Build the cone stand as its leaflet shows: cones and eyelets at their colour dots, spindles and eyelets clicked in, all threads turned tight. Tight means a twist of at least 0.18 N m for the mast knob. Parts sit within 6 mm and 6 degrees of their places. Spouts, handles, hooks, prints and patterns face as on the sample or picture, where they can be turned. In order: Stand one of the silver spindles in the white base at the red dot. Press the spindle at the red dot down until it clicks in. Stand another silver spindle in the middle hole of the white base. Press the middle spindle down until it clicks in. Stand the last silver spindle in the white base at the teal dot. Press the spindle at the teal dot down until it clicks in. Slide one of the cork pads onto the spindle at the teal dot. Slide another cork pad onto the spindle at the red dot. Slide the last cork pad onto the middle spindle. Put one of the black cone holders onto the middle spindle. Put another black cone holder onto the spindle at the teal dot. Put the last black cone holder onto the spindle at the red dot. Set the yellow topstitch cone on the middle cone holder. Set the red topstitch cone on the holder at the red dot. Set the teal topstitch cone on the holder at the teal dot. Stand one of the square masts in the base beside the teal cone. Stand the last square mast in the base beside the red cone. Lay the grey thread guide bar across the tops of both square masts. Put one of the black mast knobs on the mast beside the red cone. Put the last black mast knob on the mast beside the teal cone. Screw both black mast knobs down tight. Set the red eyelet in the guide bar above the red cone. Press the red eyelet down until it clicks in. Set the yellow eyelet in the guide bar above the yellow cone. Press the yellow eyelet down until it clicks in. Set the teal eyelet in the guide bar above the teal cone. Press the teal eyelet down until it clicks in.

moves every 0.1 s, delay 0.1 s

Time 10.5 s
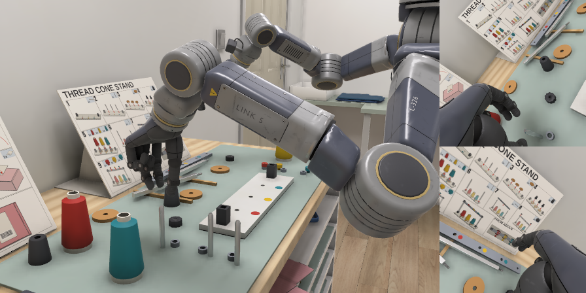C515 R502545532500600500416500554096t515488623i523606624m506606625r490540566l479539560e585523561 L475562419500600500562500421032t515478624i524433625m506430625r490460566l479461560e550543364

Lt500496500m500503500
Lt500500499
Lt500494498i499504499m500505499r500500499l500500499
Lt500499500i500501500m501500500r499500500l501500500
Li500499500
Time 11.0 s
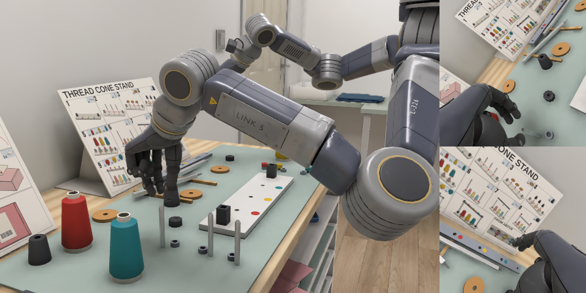C515 R502545532500600500416500554096t515488623i523606624m506606625r490540566l479539560e585523561 L475563419500600500561500421019t515471623i523436625m506437625r490460566l479461559e551545364

Lm500498500
L502498501i500499500
Lr501500500
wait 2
L501505500
L501511500
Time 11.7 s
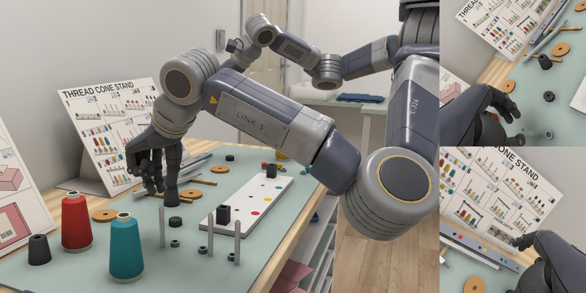C515 R502545532500600500416500554096t515488623i523606624m506606625r490540566l479539560e585523561 L475563419500600500561500421022t515472624i524435625m506435625r490460566l479461560e551544364

L501515500
L501515500
L501512500e502502501
L501509501t500496500i500504500m500504500
L501506501t500495500i500505500
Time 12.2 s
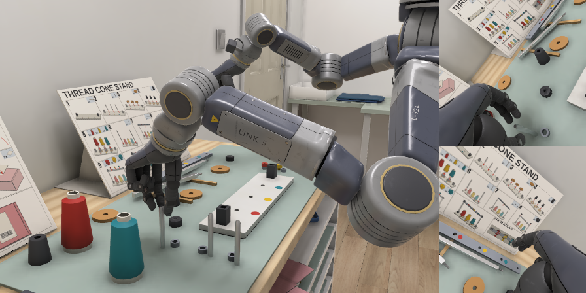C515 R502545532500600500416500554096t515488623i523606624m506606625r490540566l479539560e585523561 L475571419500600500561500421022t515472624i524435625m506435625r491460566l479461560e554548365

L502504500t500495500i500505500m500505500
L502501500t500496500i500505500m500505500
Lt500496500i500505500m500505500
Lt500496500i500505500m500505500
Lt500496500i500505500m500505500
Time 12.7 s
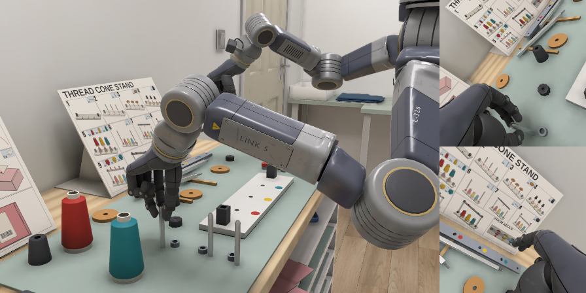C515 R502545532500600500416500554096t515488623i523606624m506606625r490540566l479539560e585523561 L475573419500600500561500421009t515466624i524442625m506441625r491460566l479461560e554548366

Lt500496500i500505500m500505500
Lt500498499i500501499m500501499
Lt500496498i499501499r500500498l500500498
Lr500500497
Lt500495499i500502500m500504499l500500497
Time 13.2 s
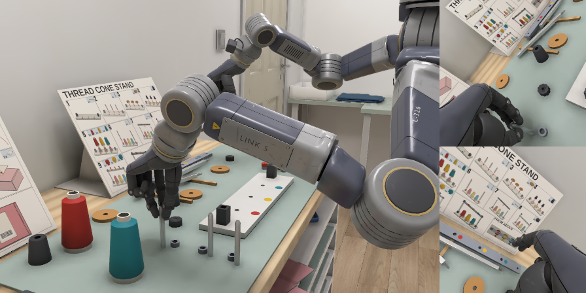C515 R502545532500600500416500554096t515488623i523606624m506606625r490540566l479539560e585523561 L475573419500600500561500421002t515463624i524447625m506445625r491460566l479461559e554548366

Lr499500497
hold
Li499502499r500499498l500499498
L501498500
L501490500
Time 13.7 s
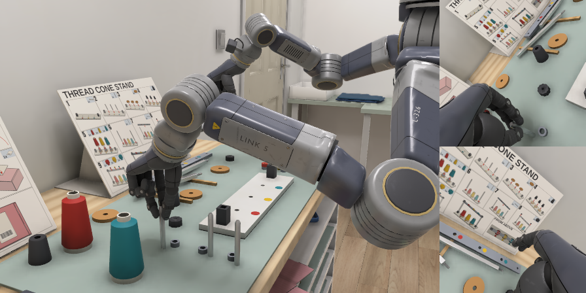C515 R502545532500600500416500554096t515488623i523606624m506606625r490540566l479539560e585523561 L475573419500600500561500421001t515462624i524447625m506445626r490460562l479460556e554548366

L502481502500501500500
L509475508501504501500
L517472514503507501500
L525470520505511502500
L532472526506513503500e502500498
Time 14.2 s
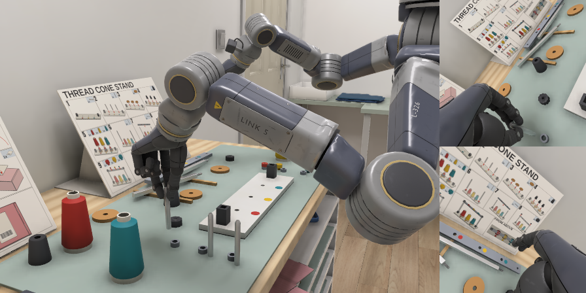C515 R502545532500600500416500554096t515488623i523606624m506606625r490540566l479539560e585523561 L478563422499600502557503418001t515462624i523447625m506445626r490459561l479460555e552546365

L536480531507514503500t500494498m500504498r499500499e506505501
L539491533507515503500e509512506
L539503533507515503500r500499498l500500499
L537513532507515503500
L534521529507515502500
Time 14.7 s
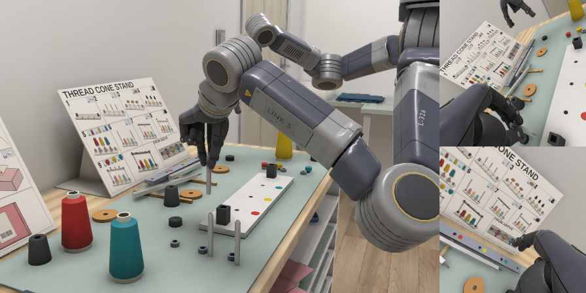C515 R502545532500600500416500554096t515488623i523606624m506606625r490540566l479539560e585523561 L496555436496599514535515407001t515462624i523447625m507446626r490459560l479460555e557551367

L530525525506513502500
L520524516504508502500
L510519508502504501500e514509509
L503510503
L501503500
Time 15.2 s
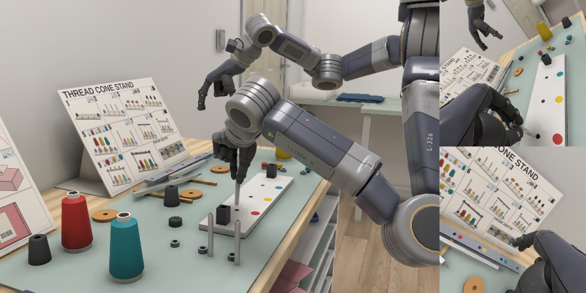C515 R502545533500600500416500554096t515488623i523606624m506606625r490540566l479539560e585523561 L511567449496597526513526404001t515462624i523447625m507446626r490458559l478460554e570562375

hold
hold
L501501501
L501503501
hold
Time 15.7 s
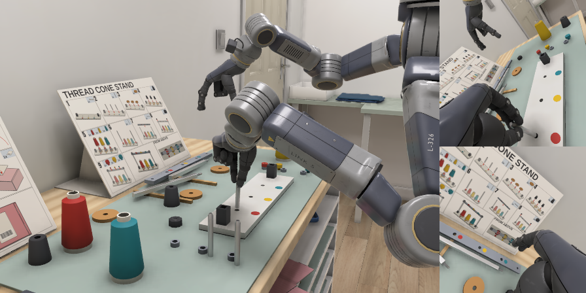C515 R502545533500600500416500554096t515488623i523606624m506606625r490540566l479539560e585523561 L511569449496597526513526404001t515462624i523447625m507446626r490458559l478460554e570563375

L501501500
L501501499
L501501498m499505498
L501501499497500499500
L501500503494500499500
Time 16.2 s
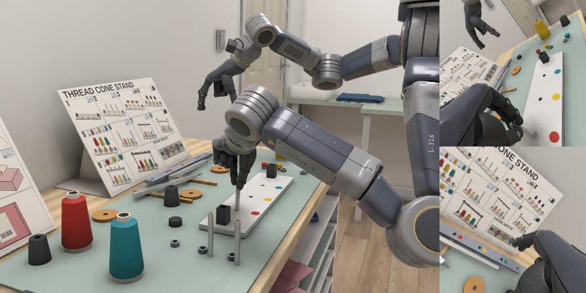C515 R502545533500600500416500554096t515488623i523606624m506606625r490540566l479539560e585523561 L511570449496597526513526404001t515462624i523447625m506446626r490458559l478460554e571563376

L500499508490500499500
L500500511488500499500
L500501511489500499500
L500502509491500499500
hold
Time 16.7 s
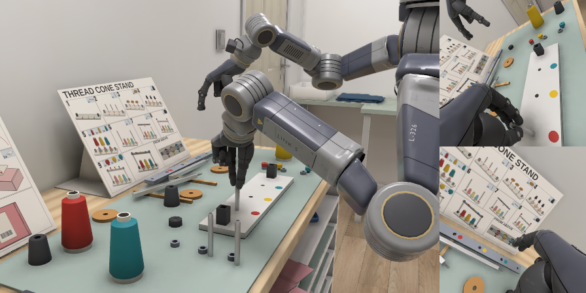C515 R502545533500600500416500554096t515488623i523606624m506606625r490540566l479539560e585523561 L511571452498600508513508401000t516462624i523447625m506446625r490458559l478460554e559558374

hold
L502499500500500501500
hold
hold
hold
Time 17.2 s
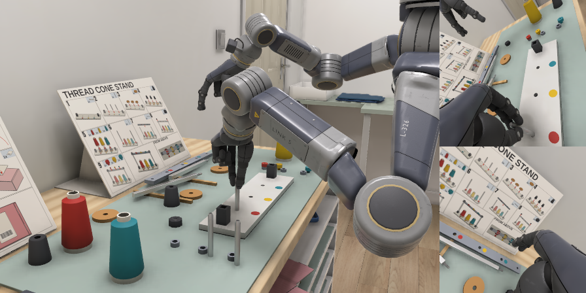C515 R502545533500600500416500554096t515488623i523606624m506606625r490540566l479539560e585523561 L511571453498600504513504401000t516462624i523447625m506446625r490458559l478460554e557556374

Lt498494499
L501500500t499497499i500501500m500502499
L501502500t501500500i500499500m500501500
L501502500t500502500i500498500m500499500
Lt500503500i500497500m500497500
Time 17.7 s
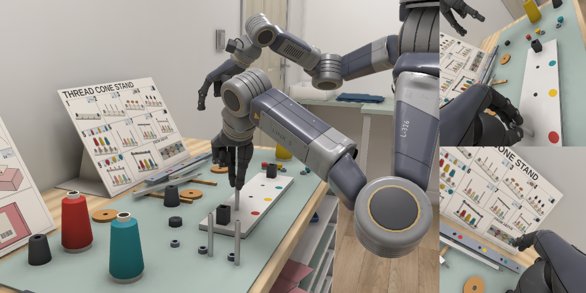C515 R502545533500600500416500554096t515488623i523606624m506606625r490540566l479539560e585523561 L511572453498600504513504401001t516463625i524447625m506446626r490458559l478460554e557557374

Lt500504500i500496500m500496500
Lt500507500i500491500m500491500r500501502l500500501
Lt500505500r500500502l501501502
Lr500500502l501502503
Lr500500502l501501503
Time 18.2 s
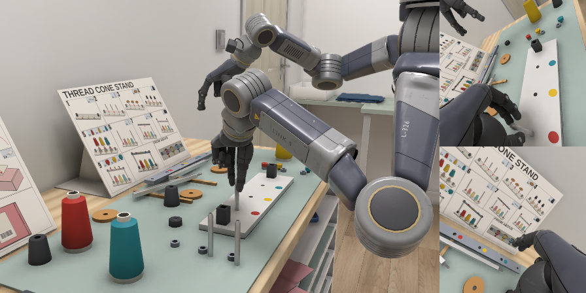C515 R502545533500600500416500554096t515488623i523606624m506606625r490540566l479539560e585523561 L511572454498600504513504401018t516470625i524437625m506437626r490459561l479460555e557557374

Ll500500502
L501495500t499500500r500500502l500500502
L501487500r500500502
L501484498502500500500l500500502
L500486493506500500500r500500502
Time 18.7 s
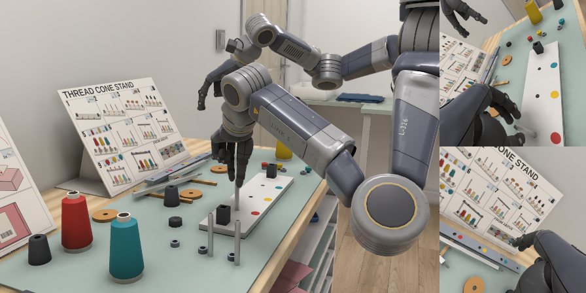C515 R502545533500600500416500554096t515488623i523606624m506606625r490540566l479539560e585523561 L511568453498600504513504401019t515470625i524436625m506436626r490459564l479461559e556556374

L498490490509500501500r500501501
L497496489511501501500r500501501
L498502491509500501500
L500507495505500500500
L501510498e507504501
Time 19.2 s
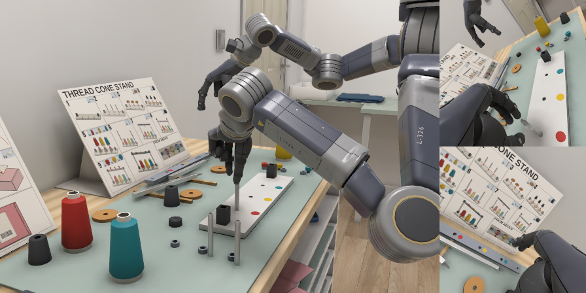C515 R502545532500600500416500554096t515488623i523606624m506606625r490540566l479539560e585523561 L509566449497598520513520403019t515470625i524436625m506436626r490460566l479461560e563559374

L501510500e505502500
L501509500
L501511500
L500513500
hold
